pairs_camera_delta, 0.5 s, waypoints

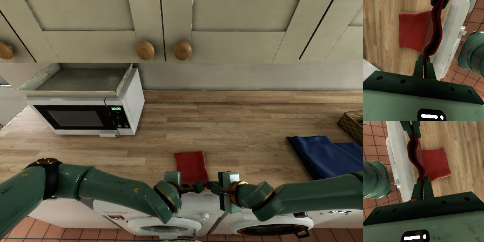R 106 236 553, -45 20 87, 0 -98 22, 5. L -12 236 557, 16 22 96, 0 97 -23, 5. Base. Head 0 46. Camera 1583, 0 -70 -72

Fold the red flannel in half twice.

R: position x=-1 y=+11 z=-7 grip=-5 | L: position x=-1 y=+11 z=-7 rotation rx=+0.0 ry=-0.1 rz=+0.1 grip=-5 | base forward=+0 left=+0 turn_left=+0.0
